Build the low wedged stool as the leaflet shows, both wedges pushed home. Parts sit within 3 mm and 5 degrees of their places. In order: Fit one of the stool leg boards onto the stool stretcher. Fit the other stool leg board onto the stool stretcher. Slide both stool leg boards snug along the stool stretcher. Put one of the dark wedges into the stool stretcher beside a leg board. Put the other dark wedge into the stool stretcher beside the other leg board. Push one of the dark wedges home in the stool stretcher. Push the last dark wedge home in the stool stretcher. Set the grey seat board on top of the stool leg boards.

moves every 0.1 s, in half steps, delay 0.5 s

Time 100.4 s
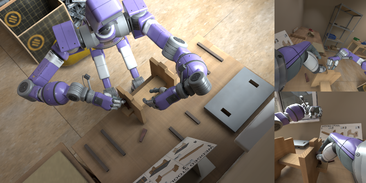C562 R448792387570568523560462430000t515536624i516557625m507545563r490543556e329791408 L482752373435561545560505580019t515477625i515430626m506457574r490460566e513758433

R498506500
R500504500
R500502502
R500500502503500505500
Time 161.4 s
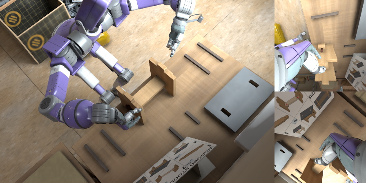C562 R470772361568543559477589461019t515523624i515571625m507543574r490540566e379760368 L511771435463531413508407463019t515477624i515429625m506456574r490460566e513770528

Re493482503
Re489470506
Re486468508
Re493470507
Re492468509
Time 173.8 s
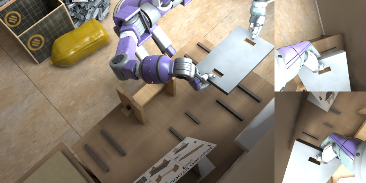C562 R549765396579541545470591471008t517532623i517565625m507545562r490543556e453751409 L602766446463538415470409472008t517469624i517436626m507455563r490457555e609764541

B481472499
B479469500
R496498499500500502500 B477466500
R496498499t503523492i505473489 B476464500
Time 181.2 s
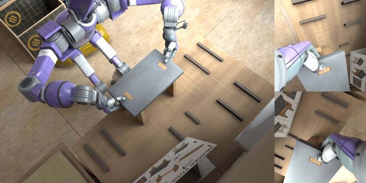C562 R450782382580541545470591471009t516532624i516566626m507545562r490543556e351758391 L504782432462538415471408472010t515471624i515436626m507455563r490457555e512773532

R430472485i500503500m500500507r500499505 L520474571t500506500m500502507r500503506e493486562
R420460502m500500506r500499505 L502460580t500503500m499501508r500502506
R429462510m499500506r500499505 L495460572r500501505
R450474507r500499505 L495472550m500500502r500500504
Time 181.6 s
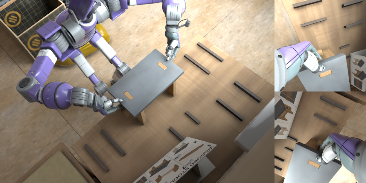C562 R445781377580541544469591471014t515528624i515569626m507545563r490543556e347758392 L508782437463538415470409472015t515474624i515432626m507455563r490457556e512774537

R477488504m500500503 L500486524m500500502
R494496501500500500500t500500501 Lm500500502
Rm500500501 Lr500500501
hold
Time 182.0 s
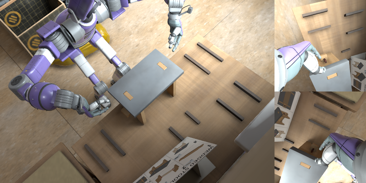C562 R429775376579541545469591471021t515522624i515572626m507544571r490541563e337758395 L510775453464537414470409473022t515479624i515428626m506457572r490460563e510771550

R500500500
hold
hold
hold
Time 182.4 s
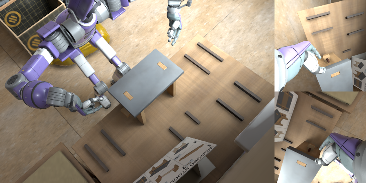C562 R426773377579542545469590471022t515521624i516572626m506544573r490540566e335758396 L510774456464538415470409472022t515479624i515428626m506457574r490460566e509771552

hold
hold
hold
hold
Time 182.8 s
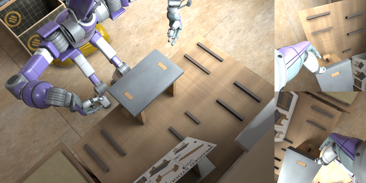C562 R426773377579542545469590471021t515522625i516572626m506544574r490540566e335758396 L510774456464538415470409472022t515479624i515428626m506457574r490460566e509771552

hold
hold
hold
hold
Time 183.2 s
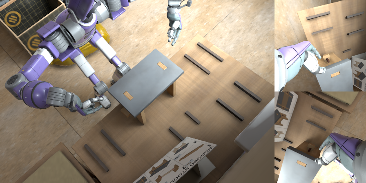C562 R426773377579542545469590471021t515522625i516572626m506544574r490540566e335758396 L510774456464538415470409472022t515479624i515428626m506457574r490460566e509771552

done
